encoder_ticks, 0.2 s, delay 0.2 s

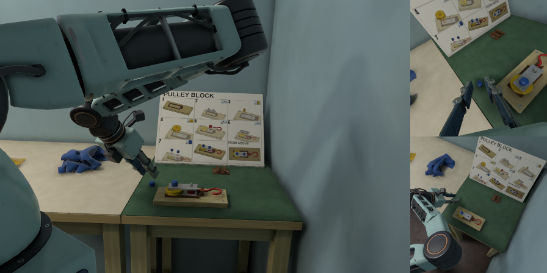R joints 23 75 70 129 -133 78 -66, 510 224 59, 66 5 -75, 7 -100 0, 34. Torso joints 411. Base. Camera -37 -305 364, 83 50 -25, 53 -85 4
2305,2906,2842,3514,535,2935,1292,34,411,0,0,2048

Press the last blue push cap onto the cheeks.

2302,2912,2831,3499,529,2923,1288,34,411,0,0,2048
